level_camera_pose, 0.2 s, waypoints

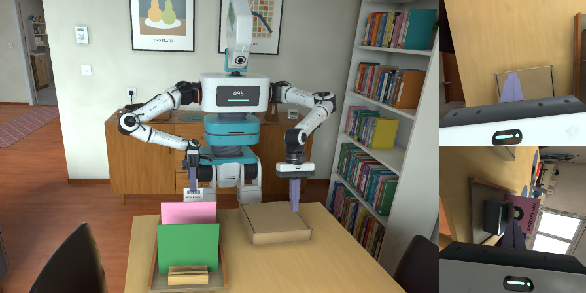R -85 588 1092, 9 35 -93, 3 -94 -35, 0. L 293 588 976, 4 97 -25, -98 0 -18, 0. Base. Camera 730, 1 35 94, 100 -3 0
R479647523509535407503406465000 L573647494504597475402500482000 B500500500

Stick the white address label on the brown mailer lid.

R489645523510536407504407465000
